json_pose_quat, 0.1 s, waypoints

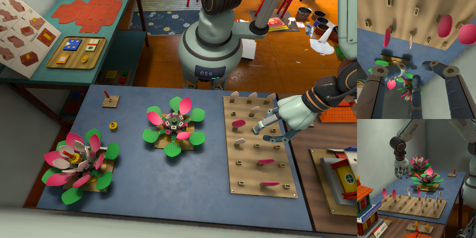R 439 137 179, 8 -41 -91, 96 -20 18, 25, tips 0 -21 146, 18 11 146, -18 10 146. Base. Camera 687 -99 652, -50 -5 -86, -7 100 -1
{"arm": {"position": [0.439, 0.137, 0.179], "rotation": [0.191, 0.767, 0.605, -0.096], "gripper": 0.025, "thumb": [0.000, -0.021, 0.146], "index": [0.018, 0.011, 0.146], "middle": [-0.018, 0.010, 0.146]}, "base": [0.000, 0.000, 0.000]}

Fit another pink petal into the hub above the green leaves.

{"arm": {"position": [0.471, 0.170, 0.166], "rotation": [0.128, 0.740, 0.655, -0.079], "gripper": 0.026, "index": [0.018, 0.010, 0.146], "middle": [-0.017, 0.010, 0.146]}, "base": [0.000, 0.000, 0.001]}
